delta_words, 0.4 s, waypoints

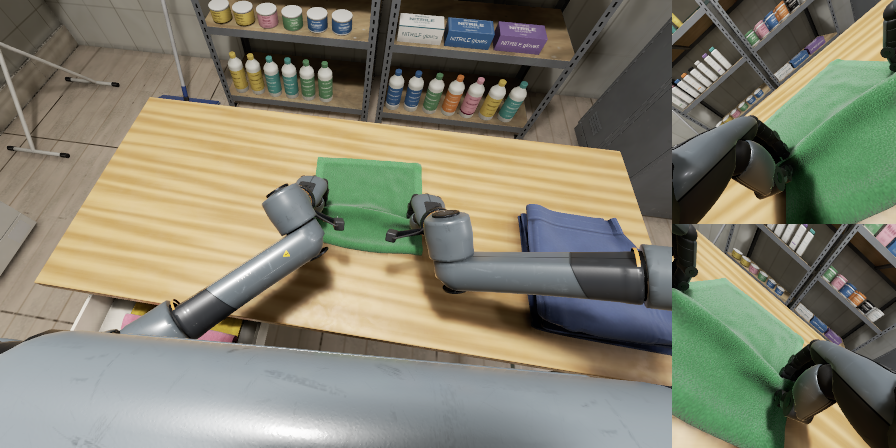R 181 659 349, 0 100 5, 12 -5 99, 4, tips 18 41 120, 25 61 124, 6 63 123, -14 59 121. L -42 656 392, 2 100 5, -19 6 -98, 3, tips 18 -43 120, 25 -61 124, 6 -63 124, -14 -59 121. Base. Head 5 62. Camera 1482, 0 88 47, 100 0 0

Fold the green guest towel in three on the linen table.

R down 1 near 4 close 4t502520491i499484494m500491497r500497500 L left 1 down 2 near 5 tipaway 0 close 2t502483492i499515494m500508497r500502500 B500500500 E499500
